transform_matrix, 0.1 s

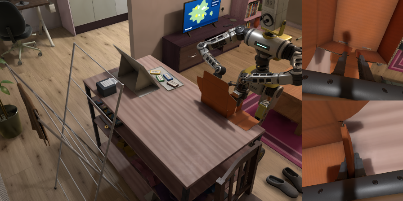R 459 -126 886, 48 -3 -87, 0 -100 3, 10. L 441 114 941, 8 0 -100, -100 1 -8, 27. Base. Camera 1688 813 2058, -47 -62 -63, -79 61 -1
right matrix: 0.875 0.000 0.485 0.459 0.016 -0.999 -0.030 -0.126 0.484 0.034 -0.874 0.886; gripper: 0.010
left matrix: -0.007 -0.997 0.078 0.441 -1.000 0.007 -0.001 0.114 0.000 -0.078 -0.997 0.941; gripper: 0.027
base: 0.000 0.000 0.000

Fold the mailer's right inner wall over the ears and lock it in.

right matrix: 0.883 -0.010 0.469 0.459 0.031 -0.996 -0.079 -0.128 0.468 0.084 -0.880 0.867; gripper: 0.007
left matrix: -0.008 -0.998 0.068 0.442 -1.000 0.008 -0.001 0.115 0.000 -0.068 -0.998 0.930; gripper: 0.030
